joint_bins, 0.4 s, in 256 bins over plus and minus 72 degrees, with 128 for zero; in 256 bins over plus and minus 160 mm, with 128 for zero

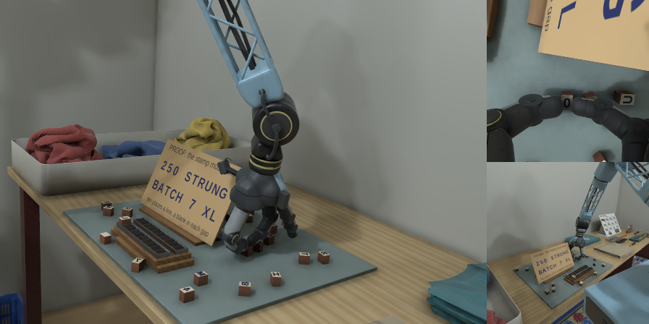R joints 23 50 13 102 8 34 -48, 704 -58 30, -1 22 -97, 89 44 9, 7, tips 0 -17 158, 30 113 166, 0 13 160, -30 114 166. Torso joints 515. Base. Camera 288 -922 443, 40 88 -25, 92 -39 8

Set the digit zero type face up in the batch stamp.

128 128 128 128 128 128 128 0 128 128 128 128 120 132 128 128 128 128 126 129 128 128 128 128
